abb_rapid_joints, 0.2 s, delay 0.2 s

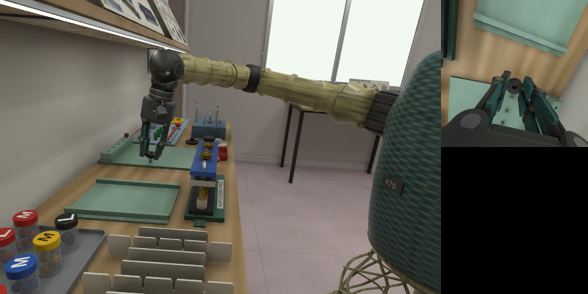R joints 99 51 88 108 -92 -89 -29, 748 -227 70, 17 -3 -99, 98 -7 17, 27. Torso joints 445. Base. Camera 617 493 315, -8 -95 -30, -100 6 7
MoveAbsJ [98.9,51.1,88.4,108.4,-92.0,-89.4,-28.6], vmax, fine, tool0;
g_MoveTo 26.7;
Set_torso [445.0];
Set_base [0.0,0.0,0.0];

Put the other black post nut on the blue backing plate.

MoveAbsJ [102.0,45.5,90.9,111.7,-82.9,-94.5,-19.3], vmax, fine, tool0;
g_MoveTo 22.0;
Set_base [-0.1,0.0,0.0];
